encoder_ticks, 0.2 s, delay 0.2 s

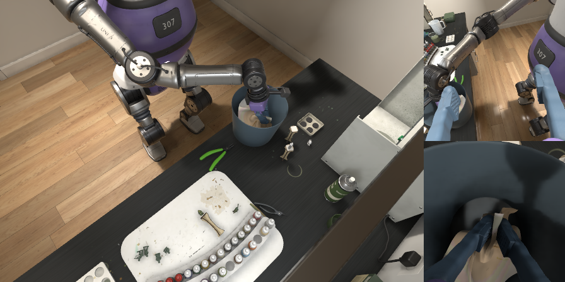R joints 65 -5 -68 51 -132 72 23, 627 64 93, 30 17 -94, 49 -87 0, 2. L joints 52 53 -19 111 -51 89 -31, 388 200 432, -14 -87 -46, -99 10 13, 100. Torso joints 238. Camera 899 -431 862, -37 33 -87, 65 76 1
2789,1987,1269,2627,551,2870,2306,2,2643,2650,1828,3310,1470,3061,1694,100,238

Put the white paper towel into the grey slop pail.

2783,1981,1264,2610,550,2860,2301,3,2643,2650,1828,3310,1470,3061,1694,100,238
